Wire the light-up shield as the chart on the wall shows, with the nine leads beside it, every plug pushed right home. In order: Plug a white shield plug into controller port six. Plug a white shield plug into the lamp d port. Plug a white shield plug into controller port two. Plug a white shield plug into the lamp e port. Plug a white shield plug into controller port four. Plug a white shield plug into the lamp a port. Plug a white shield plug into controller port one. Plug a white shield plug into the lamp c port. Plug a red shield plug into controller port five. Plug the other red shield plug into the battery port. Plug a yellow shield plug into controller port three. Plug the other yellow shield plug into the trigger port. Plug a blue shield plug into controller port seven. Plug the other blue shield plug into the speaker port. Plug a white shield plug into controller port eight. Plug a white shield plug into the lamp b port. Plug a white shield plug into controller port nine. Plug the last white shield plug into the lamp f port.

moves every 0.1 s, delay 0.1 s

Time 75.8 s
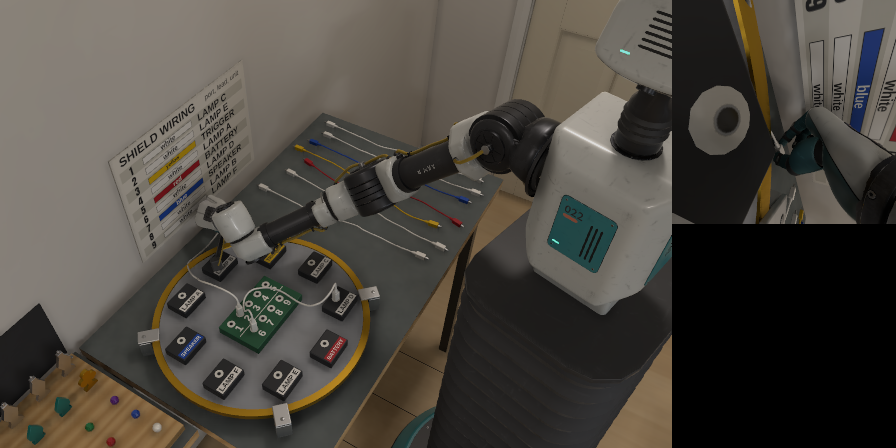C546 R431781521523577560407500537002t515535625i515560627m506544574r490540566l479539559e519715483

Rt501509497i502488496m500500499r500500499l500500499
Rt502518492i504479491m500500497r500500497l500500497
Rt503526488i505472486
Ri505474488m500500497r500500497
R502500499m500500497r500500497l501500498
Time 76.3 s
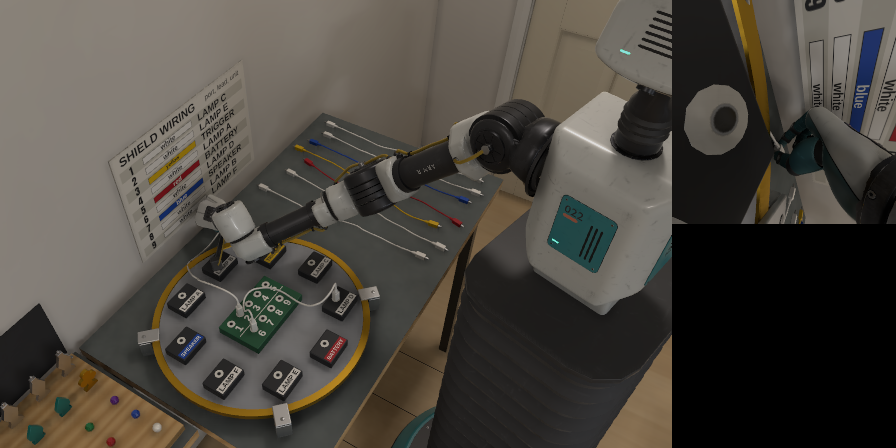C546 R431781521523577560407500537000t514537624i517558626m506544572r490540563l479540557e519715483

Rt504525490i504474488m500500497l501501498
Rm500500497r500500497l501501498
Rt505525489m500500497r500500497l500500498
hold
R502498499m500500497r500501497l500500498
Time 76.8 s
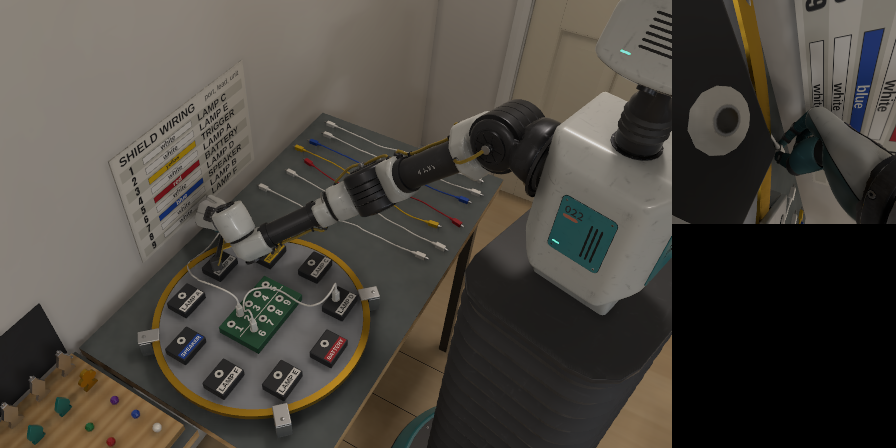C546 R431781521523577560407500537000t514537624i516558626m507544567r490540559l479540554e519715483

R501496498
R500491497
R499484495t505522492i504477490m500500497r499501499l500501499
R498473494500501500500t504514495i502484494l500501499
R498464493t504511496i502487495m500501498r500501499
